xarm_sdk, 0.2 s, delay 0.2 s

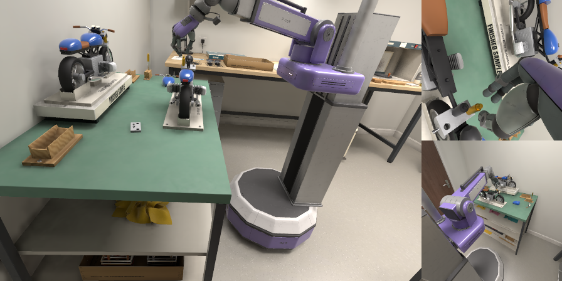R 639 119 1076, 0 -44 -90, 87 44 -21, 21, tips 15 30 122, 24 66 123, 6 66 123, -9 32 78, -18 32 70. Base. Camera 596 1099 1201, -10 -87 -48, -99 6 11
arm.set_servo_cartesian([638.9, 118.7, 1075.5, -166.7, 22.3, 122.2])
arm.set_gripper_position(190)
arm.move_thumb(14.5, 29.9, 122.1)
arm.move_index(24.1, 65.6, 123.0)
arm.move_middle(6.3, 65.7, 123.0)
arm.move_ring(-9.0, 31.6, 78.4)
arm.move_little(-18.2, 32.0, 70.4)
base.move(0.0, 0.0, 0.0)

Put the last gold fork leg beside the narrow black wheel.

arm.set_servo_cartesian([679.6, 59.5, 1095.6, -170.6, 20.4, 110.7])
arm.set_gripper_position(205)
arm.move_thumb(14.7, 29.0, 122.1)
arm.move_index(24.1, 66.5, 123.0)
arm.move_middle(6.3, 66.7, 123.0)
arm.move_ring(-9.0, 31.3, 77.5)
arm.move_little(-18.3, 32.3, 70.3)
base.move(0.0, 0.1, 0.0)
